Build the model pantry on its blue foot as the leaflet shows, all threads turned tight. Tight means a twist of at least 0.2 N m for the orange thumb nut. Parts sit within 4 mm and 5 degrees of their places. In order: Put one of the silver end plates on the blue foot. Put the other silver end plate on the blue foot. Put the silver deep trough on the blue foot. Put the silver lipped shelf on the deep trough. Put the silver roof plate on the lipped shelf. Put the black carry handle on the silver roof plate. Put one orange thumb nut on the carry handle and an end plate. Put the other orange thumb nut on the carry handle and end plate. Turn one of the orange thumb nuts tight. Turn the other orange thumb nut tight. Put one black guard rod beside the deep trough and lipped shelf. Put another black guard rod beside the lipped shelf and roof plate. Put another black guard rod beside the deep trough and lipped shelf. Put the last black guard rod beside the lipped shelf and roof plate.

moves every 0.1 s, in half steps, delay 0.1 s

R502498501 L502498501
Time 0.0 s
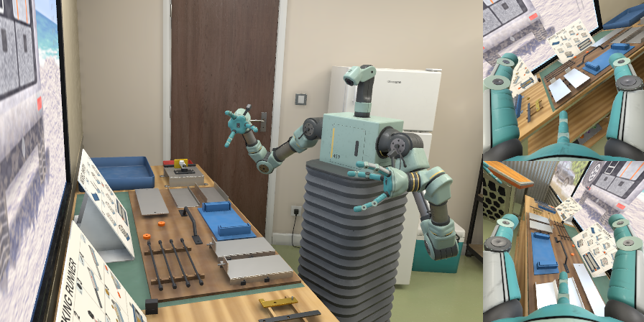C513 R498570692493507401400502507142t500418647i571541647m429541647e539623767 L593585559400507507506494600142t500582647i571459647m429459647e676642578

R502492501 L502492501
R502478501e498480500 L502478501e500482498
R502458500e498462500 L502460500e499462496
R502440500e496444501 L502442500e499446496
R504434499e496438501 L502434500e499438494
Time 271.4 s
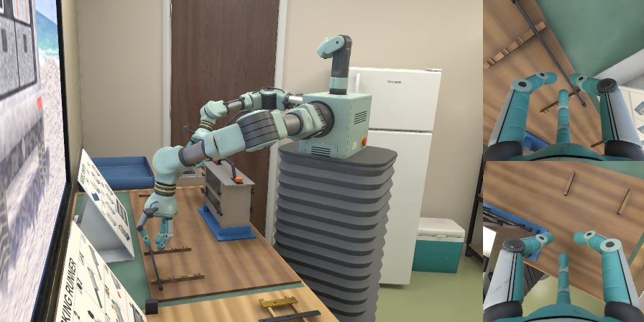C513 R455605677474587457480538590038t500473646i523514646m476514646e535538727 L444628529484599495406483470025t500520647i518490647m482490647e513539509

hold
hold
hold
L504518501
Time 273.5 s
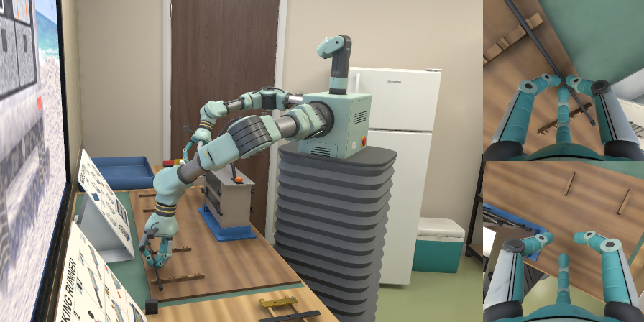C513 R455605677474587457480538590038t500473646i523514646m476514646e535538727 L444643529483598495406483470011t500513647i511493647m489493647e508544512

Lt500501499i495504499m505504499
Li494504499m505504499
Lt500499500i496503499
Lt500495498i494504496m505504496
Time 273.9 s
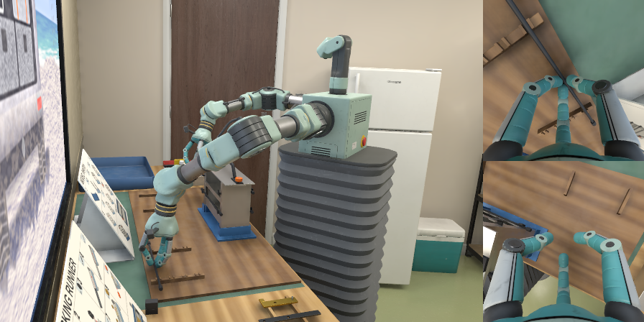C513 R455605677474587457480538590038t500473646i523514646m476514646e535538727 L444643530484598495406483470006t500514647i508495648m492495647e508544512

Lt500491496i490507493m509506493
Lt500489495i487508491m512508492
hold
hold
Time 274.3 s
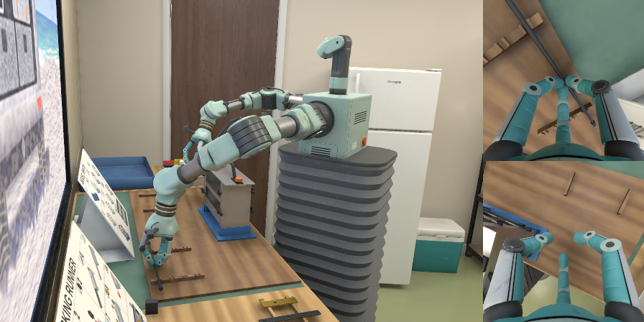C513 R455605677474587457480538590038t500473646i523514646m476514646e535538727 L444643529484598495406483470003t500512646i506495646m494495646e508544512

hold
L502482501
L502466501
L502444501
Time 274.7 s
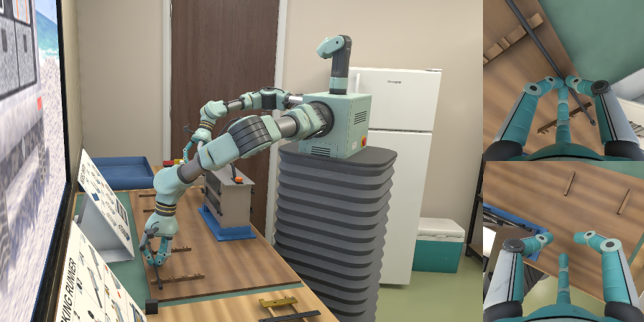C513 R455605677474587457480539590038t500473646i523514646m476514646e535538727 L444642530483598495406483470003t500512646i506495646m494495646e508544512

L504428501
L504424499
L502432501
L502454501
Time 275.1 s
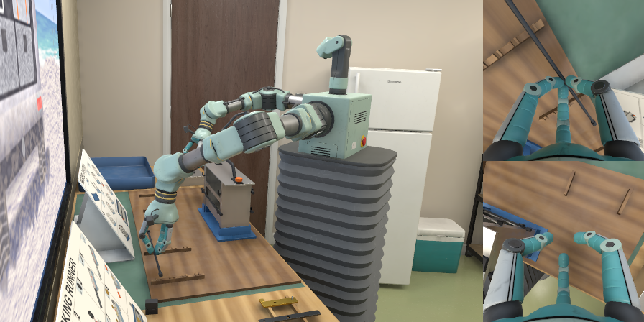C513 R455605677474587457480539590038t500473646i523514646m476514646e535538727 L444632529483598495406482470003t500512646i506495646m494495646e512541510

L502474501
hold
hold
hold
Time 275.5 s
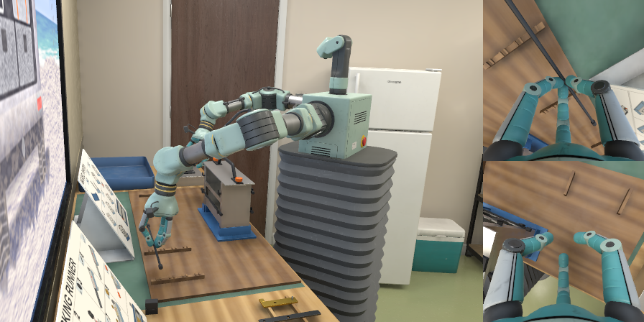C513 R455605677474587457480538590038t500473646i523514646m476514646e535538727 L444628530483598495406483470003t500512646i506495646m494495646e513539509

L511476520504500489500
L520452540507500478500
L530426565512500466500
L536408580515500457500
L540398589516500453500
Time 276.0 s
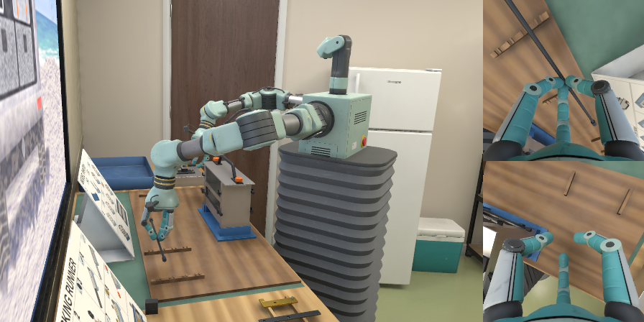C513 R455605677474587457480538590038t500473646i523514646m476514646e535538727 L445624533490599497405489469003t500512646i506495646m494495646e512539510

L541396595517500449500
L541402601518500446500
L539412610519500442500
L533436622522500437500
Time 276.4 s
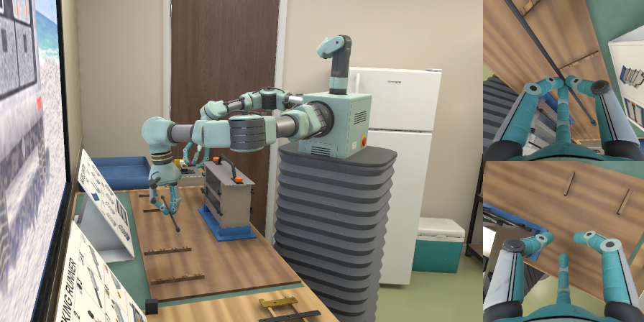C513 R455605677474587457480538590038t500473646i523514646m476514646e535538727 L452607549518598506407519470003t500512646i506495646m494495646e505543514

L526458634522500435500e399548594
L519484641523500433500
L516498644521500433500
L514508645521500433500e407534627
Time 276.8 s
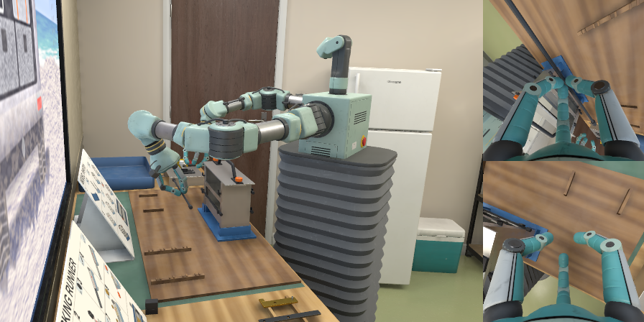C513 R455605677474587457480538590038t500473646i523514646m476514646e535538727 L457599566546587516417549473002t500512646i506495646m494495646e491550526

L514512645522500435500e415526633
L517514642521500440500e427520633
L522512635520498446500e438520626
L532510616515498457500e461524596
